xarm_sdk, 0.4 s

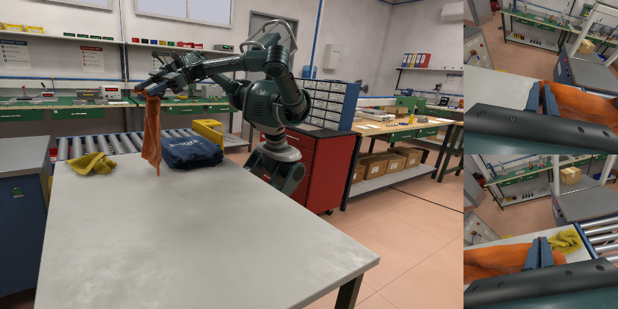R 649 -82 1169, 88 0 -48, 0 -100 1, 4. L 644 101 1169, 90 -1 -43, -1 -100 0, 8. Base. Camera 871 1061 1274, -49 -81 -33, -86 50 6
right.set_servo_cartesian([649.1, -81.6, 1168.6, 179.0, -61.3, 1.1])
right.set_gripper_position(32)
left.set_servo_cartesian([644.1, 100.5, 1169.0, 179.7, -64.6, -0.3])
left.set_gripper_position(64)
base.move(0.0, 0.0, 0.0)

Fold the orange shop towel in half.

right.set_servo_cartesian([649.0, -81.5, 1168.6, 178.9, -61.3, 1.3])
right.set_gripper_position(0)
left.set_servo_cartesian([644.2, 100.4, 1168.7, 179.7, -64.6, -0.4])
left.set_gripper_position(54)
